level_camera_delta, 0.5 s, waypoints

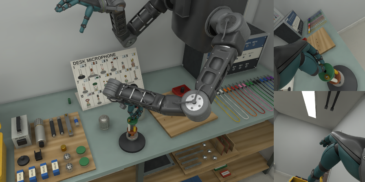R -251 380 926, -57 57 -59, -59 -79 -19, 96, tips 15 -12 123, 21 106 124, 4 106 125, -13 107 122. L 6 827 853, -1 100 1, -85 -1 -53, 1, tips 19 -37 124, 25 -55 126, 5 -50 123, -11 -43 55. Base. Camera 1009, 1 62 78, 100 -2 0

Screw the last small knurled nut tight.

R500500500500500500500t500500500 L500500500499516499499t501499500i499500500m500500500r500500500 B500500500
